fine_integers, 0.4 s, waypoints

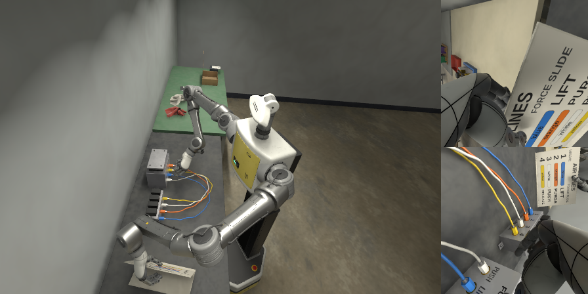R 369 -354 1023, 54 -46 -70, 41 87 -26, 42, tips 12 11 131, 16 91 132, 7 47 80, -11 44 71. L 626 207 1037, -70 9 -71, -53 -74 42, 25, tips 15 -31 134, 25 -72 135, 6 -73 135, -11 -74 131. Base. Camera 642 624 2108, -39 -65 -65, -90 43 10
36904,-35364,102268,4054,23768,-5191,4180,1241,1095,13051,1610,9083,13212,709,4708,7985,-1100,4362,7113,62560,20662,103710,25390,-10376,-10869,2516,1539,-3101,13361,2483,-7193,13483,648,-7281,13499,-1124,-7361,13132,0,0,0

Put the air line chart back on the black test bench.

36904,-35368,102268,4054,23768,-5191,4187,1264,1080,13052,1608,9073,13215,710,4705,7948,-1100,4362,7124,62567,20669,103722,25389,-10376,-10867,1339,1647,-3573,13400,2511,-6376,13558,646,-6546,13590,-1123,-6530,13131,9,-6,0
